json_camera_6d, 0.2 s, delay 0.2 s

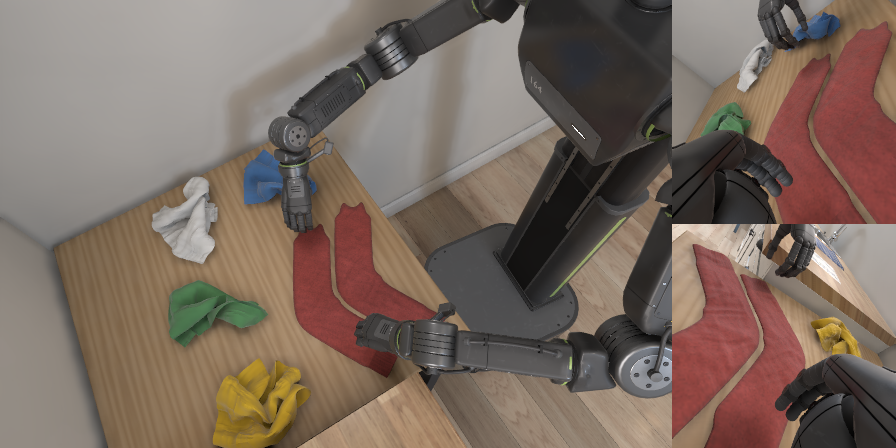R -64 -16 1048, 8 48 87, 4 87 -49, 39, tips 13 13 105, 18 65 105, 3 65 105, -10 66 102, -23 68 92. L 92 221 901, 9 48 87, 86 41 -31, 39, tips 13 -13 105, 18 -66 105, 4 -65 105, -10 -66 102, -23 -68 92. Base. Camera 1802, -9 -48 -87
{"right": {"position": [-0.064, -0.016, 1.048], "rotation": [0.996, -0.078, -0.053, 0.042, 0.873, -0.486], "gripper": 0.039, "thumb": [0.013, 0.013, 0.105], "index": [0.018, 0.065, 0.105], "middle": [0.003, 0.065, 0.105], "ring": [-0.010, 0.066, 0.102], "little": [-0.023, 0.068, 0.092]}, "left": {"position": [0.092, 0.221, 0.901], "rotation": [0.510, -0.774, 0.376, 0.856, 0.412, -0.313], "gripper": 0.039, "thumb": [0.013, -0.013, 0.105], "index": [0.018, -0.066, 0.105], "middle": [0.004, -0.065, 0.105], "ring": [-0.010, -0.066, 0.102], "little": [-0.023, -0.068, 0.092]}, "base": [0.000, 0.000, 0.000]}

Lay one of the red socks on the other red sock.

{"right": {"position": [-0.058, 0.016, 1.079], "rotation": [0.996, -0.077, -0.053, 0.042, 0.873, -0.486], "gripper": 0.040, "thumb": [0.013, 0.012, 0.105], "index": [0.018, 0.065, 0.105], "middle": [0.003, 0.065, 0.105], "ring": [-0.010, 0.066, 0.102], "little": [-0.023, 0.068, 0.092]}, "left": {"position": [0.094, 0.249, 0.934], "rotation": [0.510, -0.774, 0.376, 0.856, 0.412, -0.313], "gripper": 0.040, "thumb": [0.012, -0.013, 0.105], "index": [0.018, -0.066, 0.105], "middle": [0.004, -0.066, 0.105], "ring": [-0.010, -0.066, 0.102], "little": [-0.023, -0.067, 0.092]}, "base": [0.000, 0.000, -0.001]}
